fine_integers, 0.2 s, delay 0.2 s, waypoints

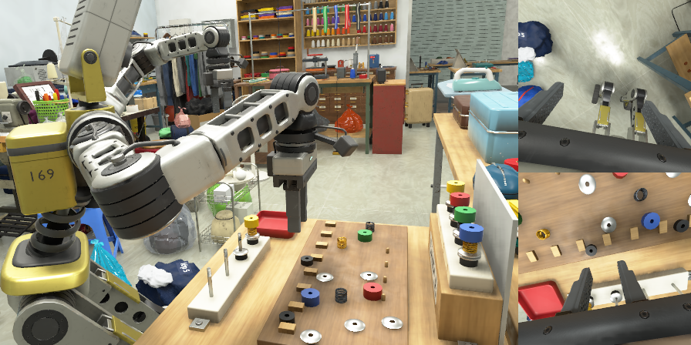R 329 -421 103, -1 1 -100, -65 -76 0, 36. L 404 199 212, 0 0 -100, 0 -100 0, 110. Base. Camera 32 -1014 377, 35 89 -27, 92 -38 -6
32903,-42132,10336,-29427,10867,117,3618,40360,19898,21210,31402,2,2,11000,0,0,0

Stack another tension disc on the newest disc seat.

40079,-48338,8336,-29473,10847,66,3618,40375,19924,21274,31403,7,-9,11000,-6,-15,-6
